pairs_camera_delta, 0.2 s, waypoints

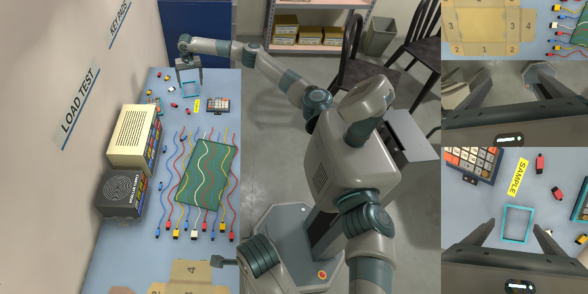R -169 -358 1573, 2 59 81, -98 17 -11, 109. L 78 372 772, 1 59 81, -10 -81 58, 128. Base. Camera 1119, -1 -58 -81

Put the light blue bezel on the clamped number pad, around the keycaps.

R: position x=-7 y=-1 z=+12 rotation rx=+0.9 ry=+0.4 rz=+1.0 | L: position x=+0 y=+0 z=+0 rotation rx=+0.1 ry=-0.1 rz=+0.0 | base forward=+1 left=+0 turn_left=+0.0
